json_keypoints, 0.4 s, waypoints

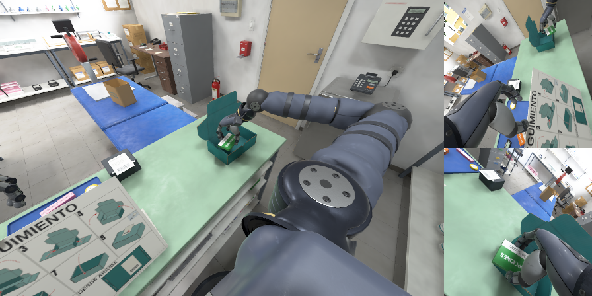R 402 -463 173, -5 -1 -100, 99 13 -5, 53, tips 15 11 124, 24 79 125, 6 79 125, -10 43 56, -22 41 51. L 482 112 331, 0 0 -100, -50 86 0, 42, tips 15 -18 124, 24 -75 125, 7 -75 125, -10 -41 66, -21 -39 60. Base. Head -50 44. Camera 103 -64 606, 46 -55 -70, -77 -64 0
{"right": {"points": [407.6, -462.3, 292.8, 365.8, -467.7, 174.7, 437.7, -458.3, 171.2], "thumb": [15.2, 11.3, 124.5], "index": [23.8, 78.8, 125.4], "middle": [6.5, 78.9, 125.4], "ring": [-9.9, 43.0, 55.9], "little": [-21.6, 41.3, 51.1]}, "left": {"points": [481.9, 111.9, 450.6, 466.8, 138.8, 330.6, 497.8, 85.6, 330.6], "thumb": [15.1, -18.3, 124.2], "index": [23.7, -74.6, 125.4], "middle": [6.5, -75.3, 125.2], "ring": [-9.5, -40.7, 66.1], "little": [-20.9, -39.4, 59.6]}, "base": [0.0, 0.0, 0.000], "head": [-0.871, 0.769]}

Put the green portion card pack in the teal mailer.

{"right": {"points": [408.6, -460.4, 292.6, 374.3, -465.1, 174.2, 431.2, -457.1, 171.4], "thumb": [16.0, 32.6, 121.5], "index": [22.6, 68.0, 124.4], "middle": [6.0, 67.8, 122.4], "ring": [-10.0, 43.3, 55.6], "little": [-20.9, 40.4, 52.0]}, "left": {"points": [481.5, 114.1, 450.5, 466.4, 140.9, 330.4, 497.5, 87.4, 330.5], "thumb": [15.1, -18.0, 124.7], "index": [23.7, -74.5, 125.4], "middle": [6.5, -75.2, 125.9], "little": [-21.6, -39.4, 59.0]}, "base": [0.0, 0.0, -0.015], "head": [-0.870, 0.769]}
